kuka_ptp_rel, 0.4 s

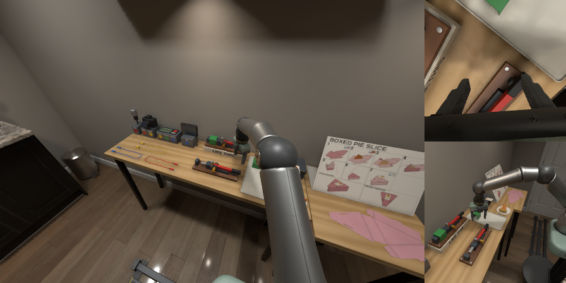R joints -24 48 -4 66 3 67 69, 643 245 108, 0 0 -100, -76 -65 0, 76. Torso joints 502. Camera 14 180 688, 75 28 -60, 35 -94 0

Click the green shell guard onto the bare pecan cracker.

PTP_REL {A1 4.91, A2 5.68, A3 -6.17, A4 -8.09, A5 5.71, A6 3.06, A7 19.08}
